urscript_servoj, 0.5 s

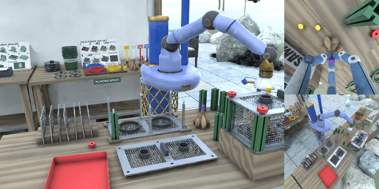R joints -20 58 14 67 -15 57 -73, 579 275 107, -1 -1 -100, -33 94 -1, 9, tips 0 -11 145, 11 6 145, -12 7 145. Torso joints 583. Base. Camera 1543 -587 584, -91 24 -33, 27 96 -3
servoj([-0.3529, 1.0170, 0.2523, 1.1775, -0.2649, 0.9884, -1.2678])
rq_move(240)
set_thumb([0.000, -0.011, 0.145])
set_index([0.011, 0.006, 0.145])
set_middle([-0.012, 0.007, 0.145])
set_torso([0.583])
set_base([0.000, 0.000, 0.0000])

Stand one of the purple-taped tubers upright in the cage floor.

servoj([-0.2886, 0.8695, 0.2690, 1.3193, -0.2522, 0.9958, -1.2998])
rq_move(217)
set_thumb([0.000, 0.012, 0.130])
set_index([-0.020, -0.009, 0.120])
set_middle([0.019, -0.011, 0.119])
